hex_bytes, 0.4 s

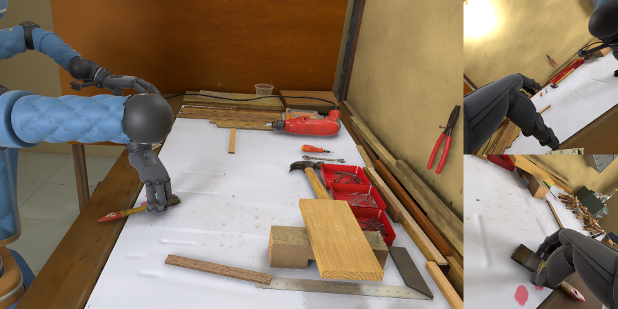R -155 537 847, 1 100 0, 58 0 -81, 35, tips 17 18 123, 26 70 125, 6 68 124, -14 61 121. L -260 400 1166, 54 84 -7, -83 55 9, 96, tips 17 13 122, 29 -106 123, 6 -107 124, -18 -107 121. Camera 553, 3 42 91, 100 -6 0

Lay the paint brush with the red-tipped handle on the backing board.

80B80879D800800800CF87FE8607EE7F47BD7F98007D17EF8057ED7F3800800800800800800000800800800800800800800800800800800800
